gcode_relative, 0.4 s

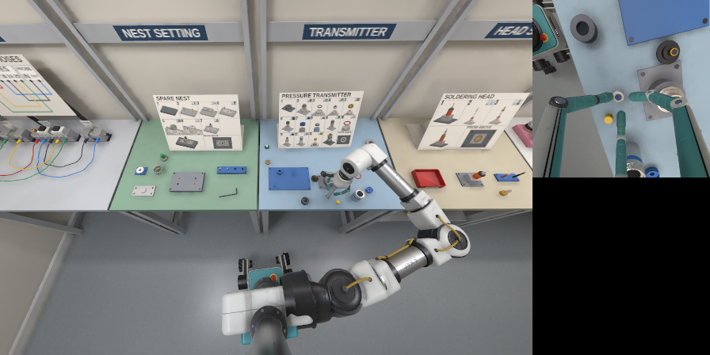R 440 -370 902, 1 0 -100, 65 -76 0, 29, tips 0 -21 200, 18 11 200, -18 10 200. Base. Camera 128 -18 1777, 44 -5 -89, -11 -99 -1

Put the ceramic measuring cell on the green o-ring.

G91 G1 X0.2 Y-0.4 Z-0.8
